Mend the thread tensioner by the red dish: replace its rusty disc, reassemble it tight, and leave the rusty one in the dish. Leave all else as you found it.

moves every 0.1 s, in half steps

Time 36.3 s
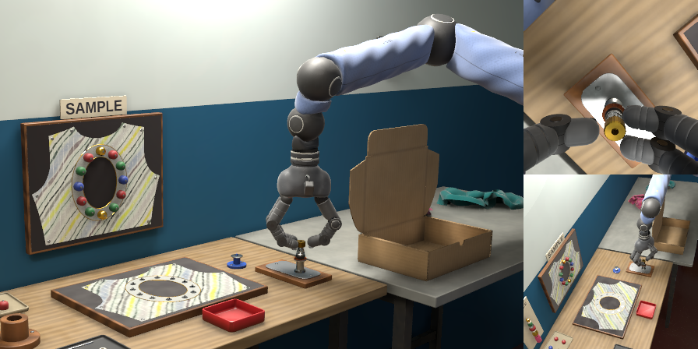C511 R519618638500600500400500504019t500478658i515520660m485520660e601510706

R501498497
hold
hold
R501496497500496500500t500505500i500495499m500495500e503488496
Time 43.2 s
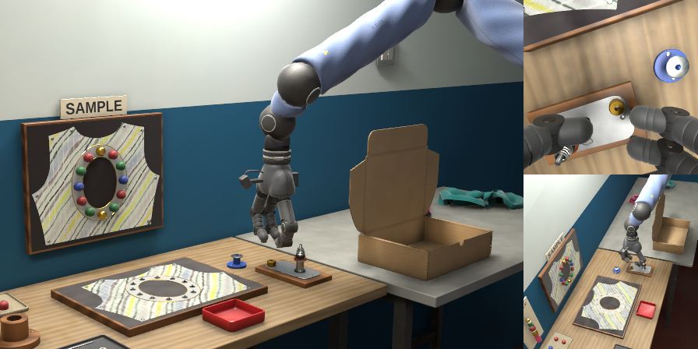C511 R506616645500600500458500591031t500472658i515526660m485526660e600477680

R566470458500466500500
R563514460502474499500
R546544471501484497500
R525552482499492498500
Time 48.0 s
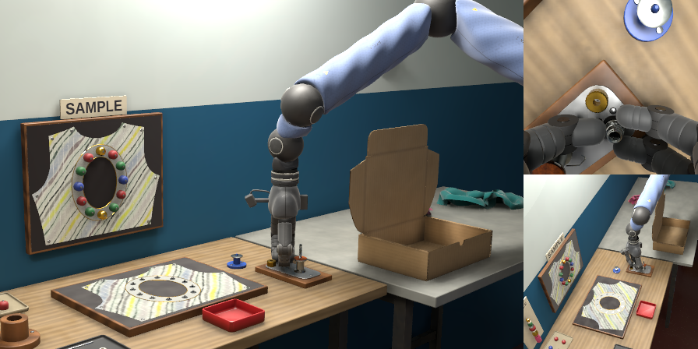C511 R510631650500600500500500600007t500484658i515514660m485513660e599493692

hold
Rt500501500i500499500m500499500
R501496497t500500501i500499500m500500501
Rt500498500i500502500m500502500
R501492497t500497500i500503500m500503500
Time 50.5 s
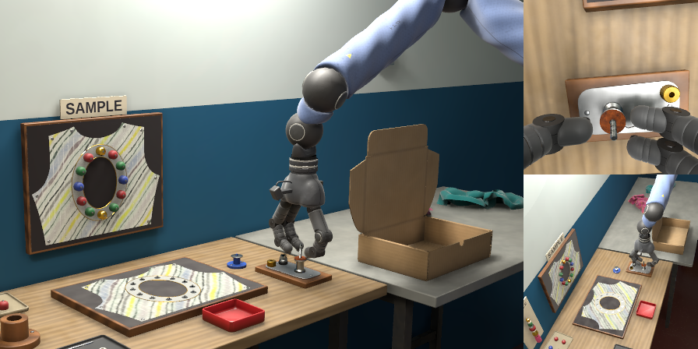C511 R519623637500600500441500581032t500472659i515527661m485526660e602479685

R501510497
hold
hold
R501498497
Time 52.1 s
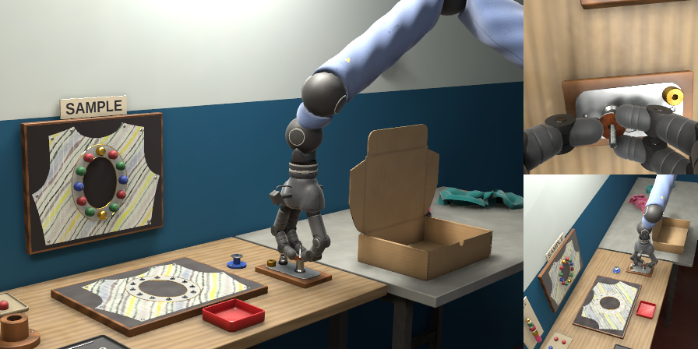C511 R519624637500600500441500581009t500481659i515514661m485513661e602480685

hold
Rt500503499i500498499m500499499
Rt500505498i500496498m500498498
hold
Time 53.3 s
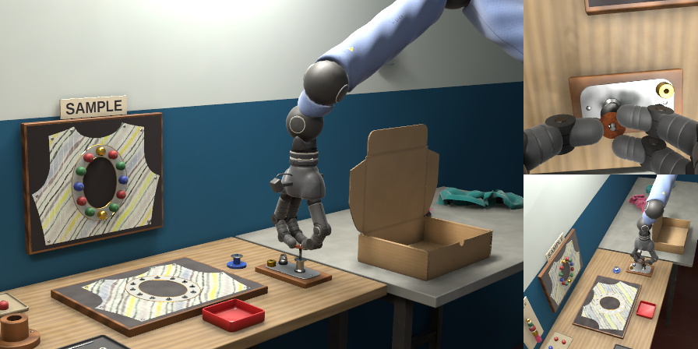C511 R519618637500600500441500581009t500482659i515514661m485512661e604477685

R501484497
R498468492
R488460473
R475462448
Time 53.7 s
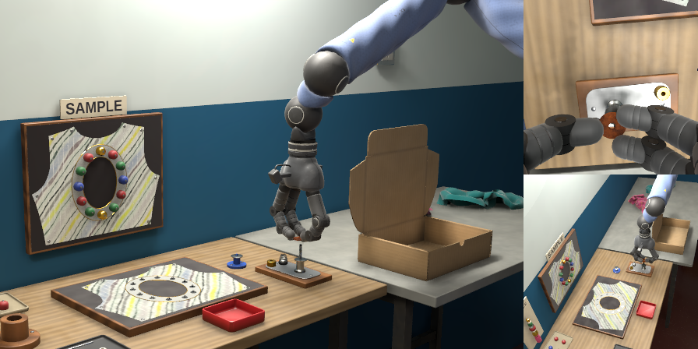C511 R517612634500600500441500581009t500482659i515514661m485512661e605474683

R462472427e463496443
R454484418e453502437
R452492412e448512435
R453494411
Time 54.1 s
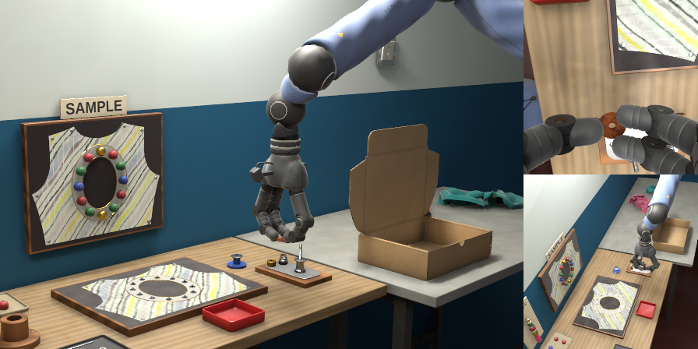C511 R507609616501600500441500581009t500482659i515514661m485512661e596474670

R455496411
R453494411
R453494411
R453496411
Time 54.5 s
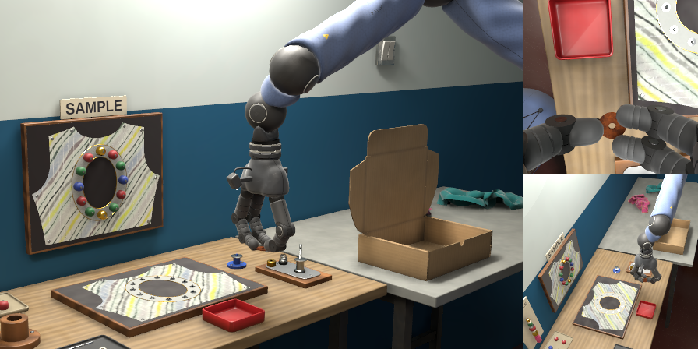C511 R497608598501600500441500581009t500482659i515514661m485512661e586477655

R453496411
R454500413
R457506419
R465514430
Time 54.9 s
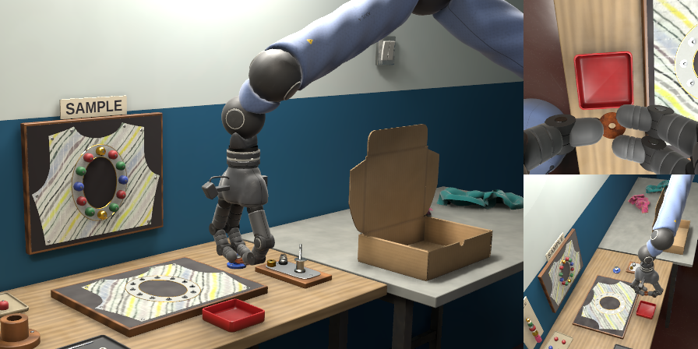C511 R489609582501600500441500581009t500482659i515514661m485512661e578482638

R476522454
R487526475
R497518490
hold
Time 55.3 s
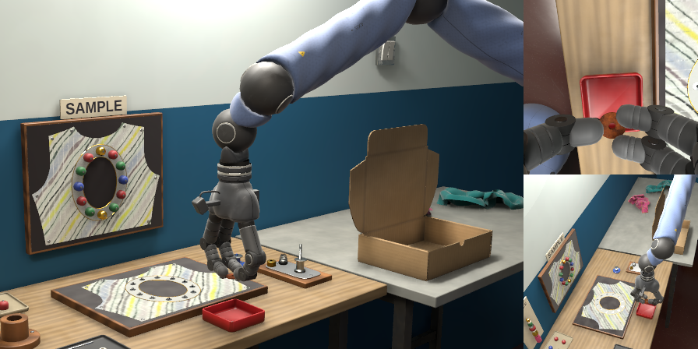C511 R485614575501600500441500581009t500482659i515514661m485512661e574486632

hold
hold
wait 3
R503496501
hold
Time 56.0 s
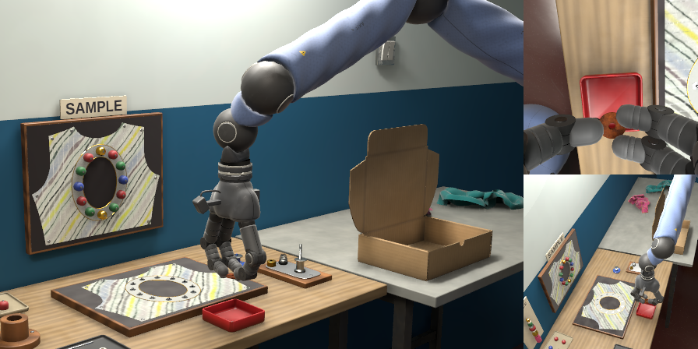C511 R485614575500600500441500581009t500482659i515514661m485512661e574486633

hold
hold
R502522499
R500546500
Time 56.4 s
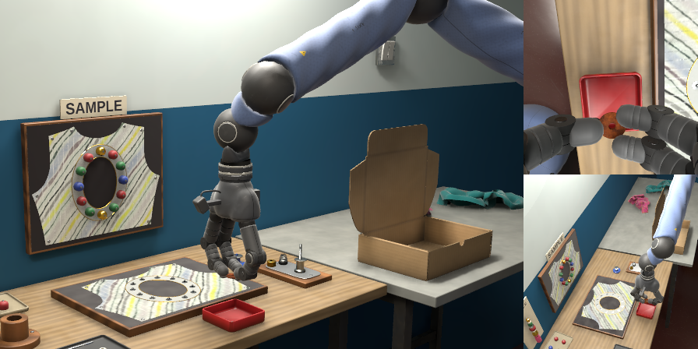C511 R485615575500600500441500581009t500482659i515514661m485512661e574487633

R499564498
R499566498
R503550496
R504530498
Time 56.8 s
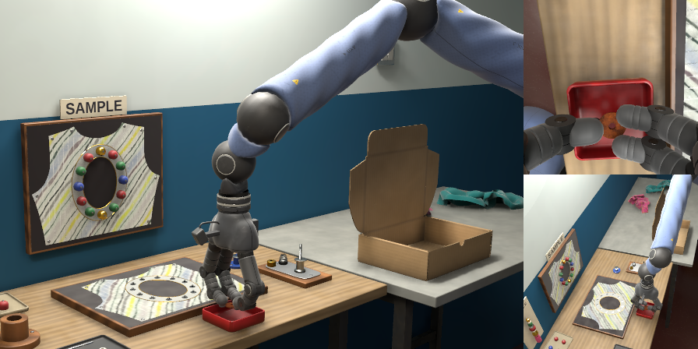C511 R485629575501600500441500581009t500482659i515514661m485512661e570495633

R502512499
hold
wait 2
Rt500502499i500497498m500499499
R502496499t500500499i500499500m500499500
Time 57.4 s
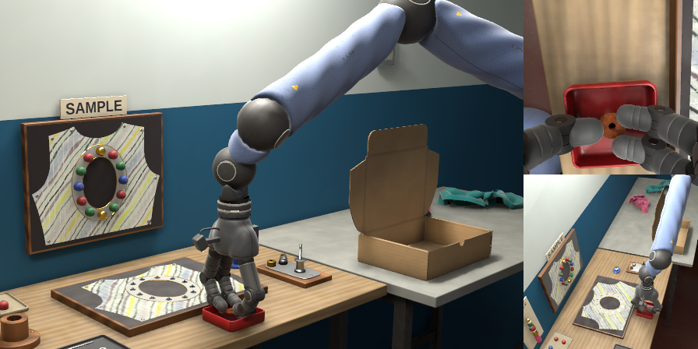C511 R485631575500600500441500581009t500482659i515514661m485512661e569496633

R502494499t500498500i500502500m500502500
R502490499t500497500i500503500m500503500
R503476501t500496500i500505500m500505500
R503458501t500492500i500509500m500511500
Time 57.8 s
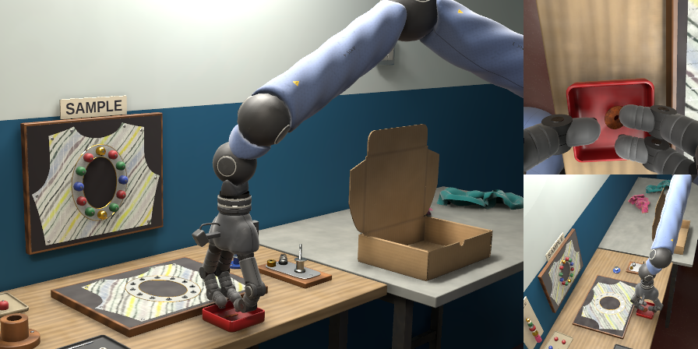C511 R485629575500600500441500581014t500479659i515517661m485515661e570494633

R502432512t500492500i500510500m500512500
R501414527t500495500
R502422555
R503444582i500502499m500502499
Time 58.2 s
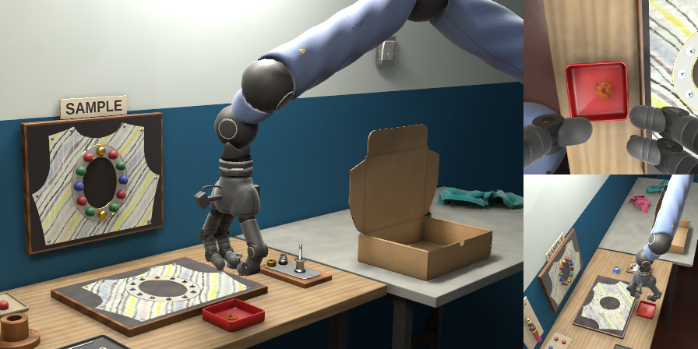C511 R485612584500600500441500581032t500472659i515526661m485526661e576485637

R502470603500502500500
R501488610
R501498610
R503498609502502499500
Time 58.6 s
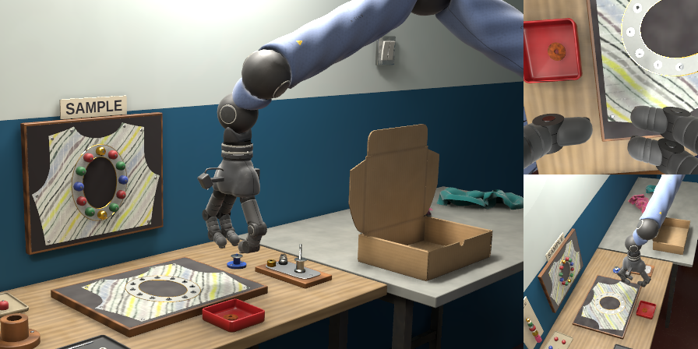C511 R485610608500600500442500582032t500472659i515527660m485527660e581481650

R503498609
R502496607500502500500
R502496607500502500500
R503498609
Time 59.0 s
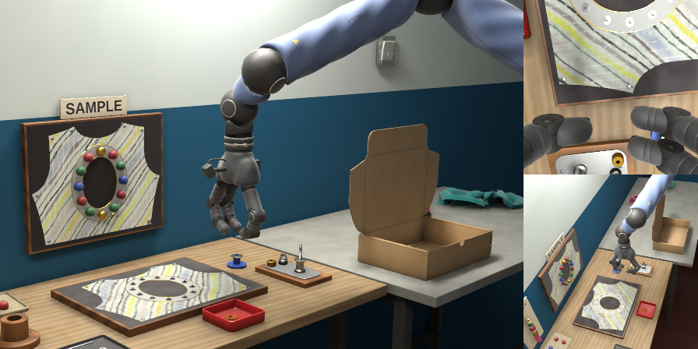C511 R485610631500600499443500583032t500472659i515527660m485527660e586481661

R502500607502502499500
R500506604
R499526593
R502546576
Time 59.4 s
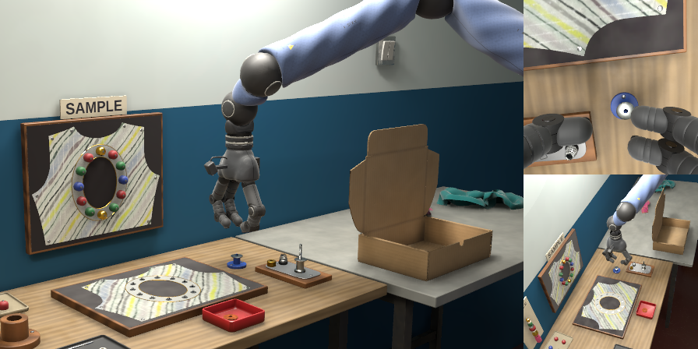C511 R485612651500600500444501583033t500472659i515527660m485527660e590483670

R503554544
R502548512501502502500
R502528495
R500506496
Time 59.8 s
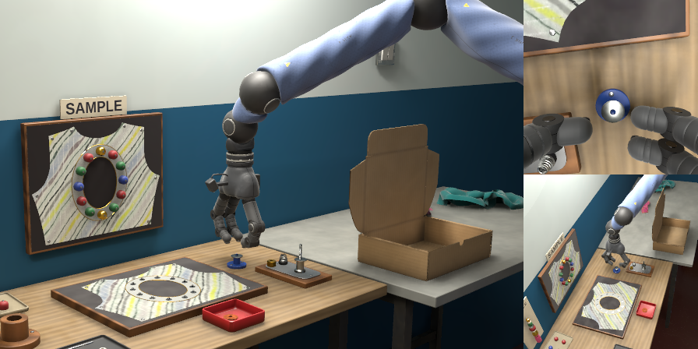C511 R485623657500600500445500583033t500472659i515527660m485527660e588489674

hold
hold
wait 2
R500498496
hold
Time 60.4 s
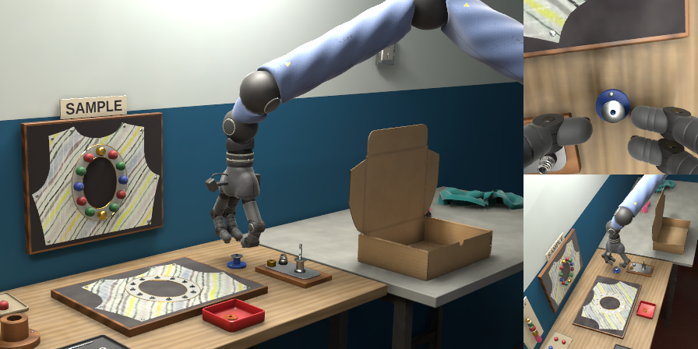C511 R485623657500600500445500583033t500472659i515527660m485527660e588489674

hold
hold
R498516496i500499500m500499500
R497532495
R497536495
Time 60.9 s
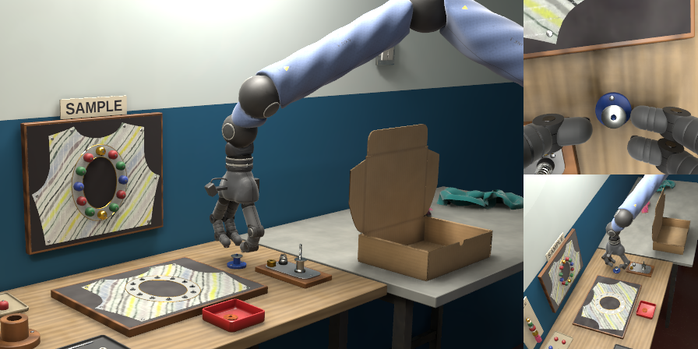C511 R485626656500600500445500583032t500472659i515527660m485526660e587491674

R498526496
R501512497
hold
hold
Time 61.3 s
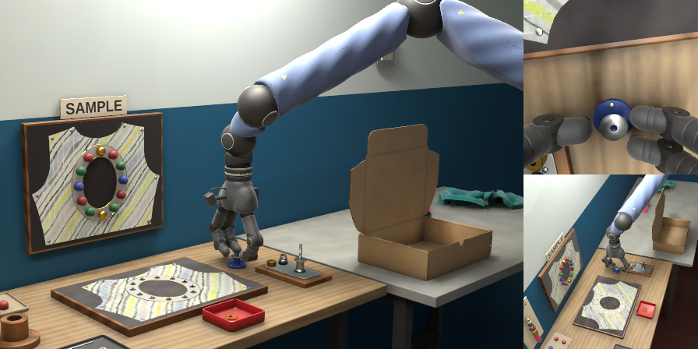C511 R485630656500600500445500583032t500472659i515526660m485526660e586493674

hold
Rt500504500i500496500m500496500
Rt500505500i500495500m500495500
hold
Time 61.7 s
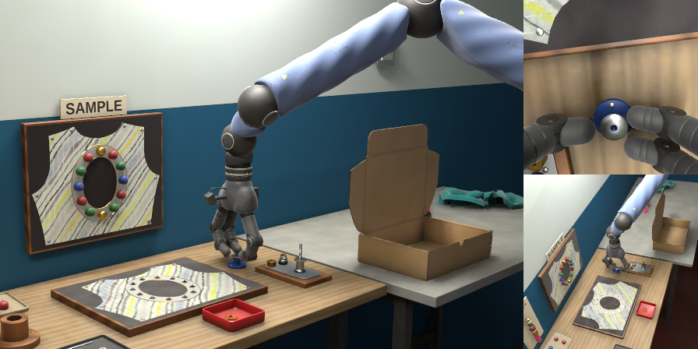C511 R484630656500600500445500583024t500476659i515523660m485523660e586493675

Rt500503500i500495500m500495500
Rt500503500i500495500m500495500
Rt500503500i500495500m500495500
Rt500504500i500495500m500495500
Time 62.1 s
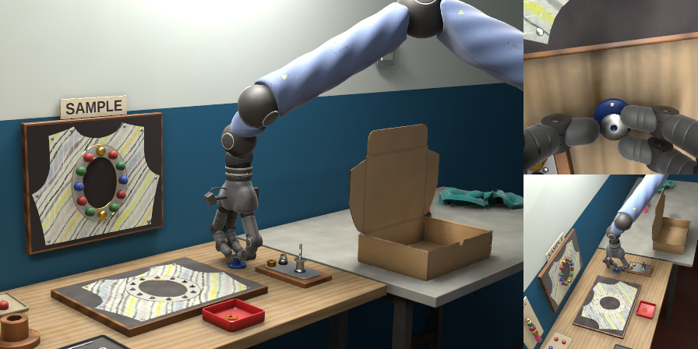C511 R485630656500600500445500583017t500479659i515518660m485518660e586493675

Rt500504499i500495500m500495500
Rt500504499i500495500m500495500
Rt500499500i500501500m500495500
Rm500495500
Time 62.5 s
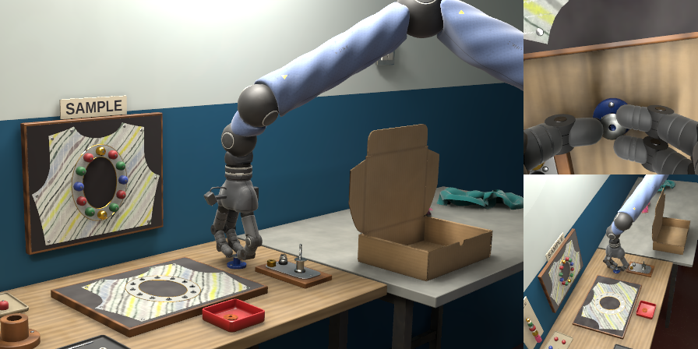C511 R484630656500600500445500583010t500481659i515515660m485513660e586493675

Ri500502500m500495500
Rm500495500
Rt500502499i500499499m500499499
Rt500504498i500497499m500498498
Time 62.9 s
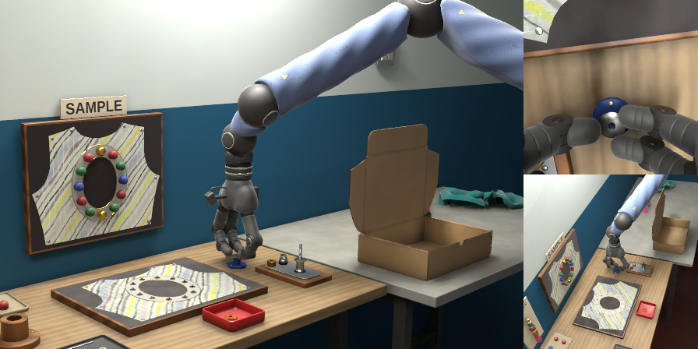C511 R485630656500600500445500583011t500480659i515516660m485511660e586493675

Rt500505498m500498498
hold
R500492496
R500486496t500503499
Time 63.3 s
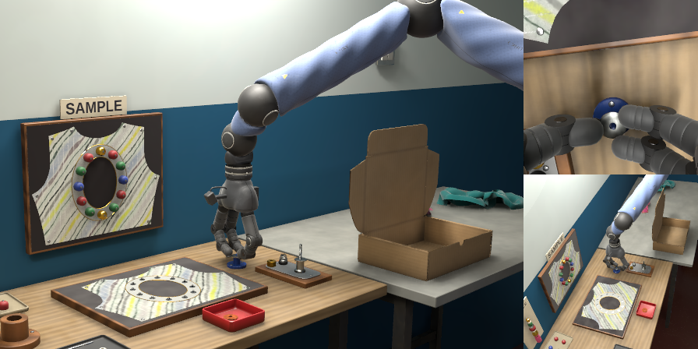C511 R485630656500600500445500583010t500482658i515516660m485512660e586493675

R501478497
R503466496
R508448494m500497499
R519436488t500502499
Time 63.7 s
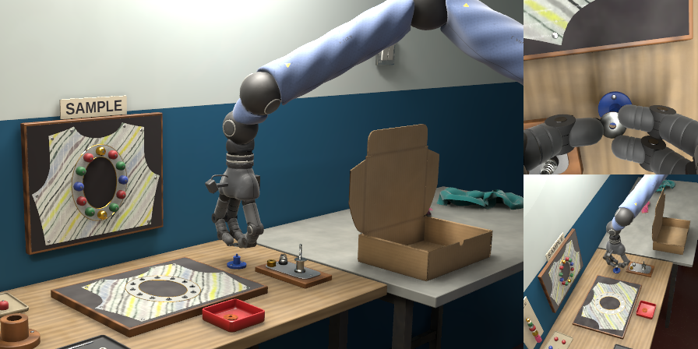C511 R486621655500600500445500583010t500482658i515516660m485512660e588489674

R540440477502498499500
R560450464
R572468457499496498500
R578484455499496498500
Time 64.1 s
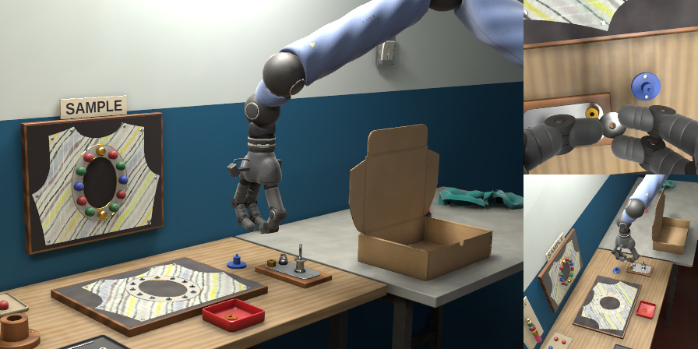C511 R496613649499600500443499582010t500482659i515516660m485512660e597478676

R580494454t500503499
R577498453499498498500i500497498
R569502459
R558506465499498498500
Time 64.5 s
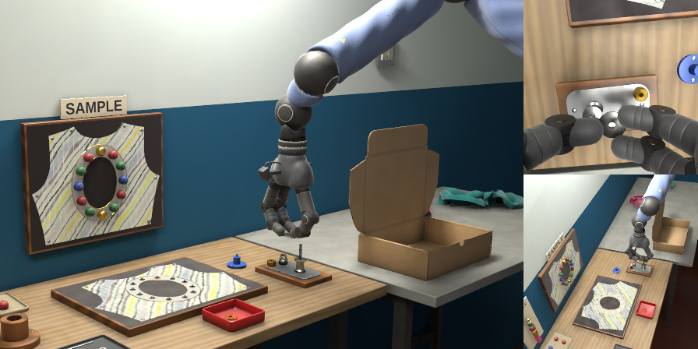C511 R514613639500600500442499581009t500482659i515515660m485511660e604474681

R540510477
R522512486
R510508493t500502499
hold
